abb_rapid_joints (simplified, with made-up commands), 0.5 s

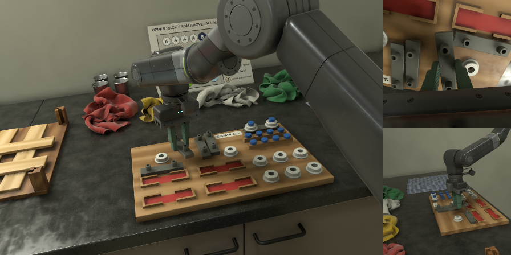R joints -40 64 42 0 74 11, 635 405 929, 0 1 -100, -49 87 1, 25. Torso joints 486. Base. Camera -99 319 1375, 88 6 -48, 3 -100 -8
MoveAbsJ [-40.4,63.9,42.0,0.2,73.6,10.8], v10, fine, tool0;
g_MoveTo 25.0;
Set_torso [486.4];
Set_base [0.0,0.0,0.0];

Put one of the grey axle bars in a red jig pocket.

MoveAbsJ [-47.1,55.3,59.8,0.1,65.0,-27.8], v200, fine, tool0;
g_MoveTo 0.3;
Set_base [0.1,0.0,0.0];
